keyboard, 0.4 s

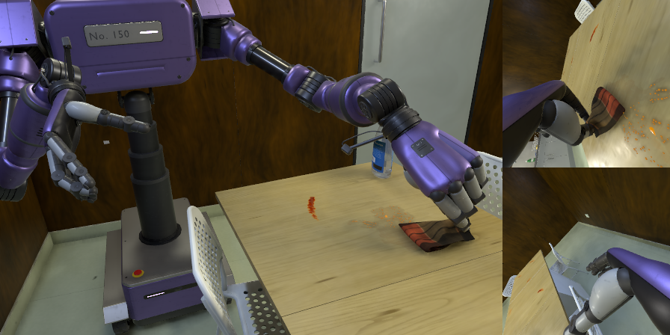R -335 296 810, 87 39 -30, -45 37 -82, 168, tips 26 -19 216, 37 182 218, 7 183 219, -22 184 213, -49 181 180. L 459 483 747, 57 82 1, -5 2 100, 0, tips 26 -68 216, 28 -98 218, 11 -79 109, -18 -75 98, -39 -73 89. Camera 1272, -2 40 92, 100 6 0

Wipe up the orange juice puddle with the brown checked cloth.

L> a51 r69 w10
